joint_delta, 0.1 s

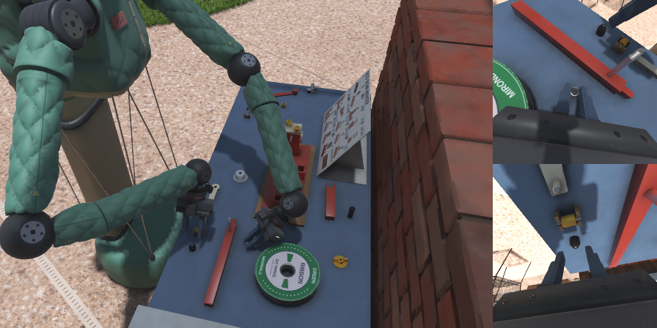R joints 17 60 -59 123 28 -104 148, 462 -408 59, 0 -50 -86, 100 0 0, 39. L joints 62 -15 -108 40 128 -71 -109, 645 -378 21, -62 -35 -71, -50 87 0, 16. Torso joints 864. Base. Camera 800 -1126 1131, -15 70 -70, 98 22 0

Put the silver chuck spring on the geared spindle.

L535528479573506532551485 B500500500
